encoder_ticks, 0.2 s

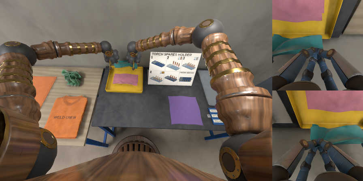R joints 9 93 -121 80 64 -53 42, 849 45 147, 49 0 -87, 61 71 35, 2, tips 0 -9 180, 10 -1 183, -2 12 181, -12 3 181. L joints 42 85 -111 93 55 -54 22, 848 230 145, 49 0 -87, -62 71 -35, 0, tips 0 9 180, 11 3 181, 1 -11 184, -9 -3 183. Torso joints 468. Base. Camera 108 4 846, 51 2 -86, 3 -100 0
2149,3106,670,2958,2779,1442,2530,2,0,-9,180,10,-1,183,-2,12,181,-12,3,181,2527,3020,786,3102,2676,1435,2293,0,0,9,180,11,3,181,1,-11,184,-9,-3,183,468,0,0,2048

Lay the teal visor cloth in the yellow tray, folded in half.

2150,3089,657,2974,2738,1445,2571,0,0,22,157,-39,0,143,0,-32,144,34,0,143,2538,2997,772,3121,2622,1437,2326,0,0,-22,157,-34,0,143,0,42,144,42,0,145,471,0,0,2048
